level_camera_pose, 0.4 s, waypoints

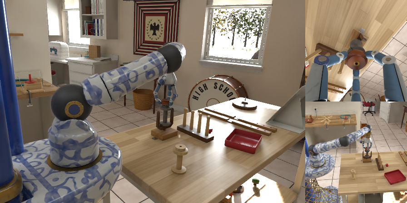R 82 331 1118, 0 100 0, -64 0 77, 48, tips 0 -31 146, 28 17 146, -28 16 146. Base. Camera 518, 1 29 96, 100 -4 0
R520583530500600500436500577048t500500500i500500500m500500500 B500500500

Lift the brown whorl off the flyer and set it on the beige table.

R520582529500600500400500507034t500525489i468480481m532482482
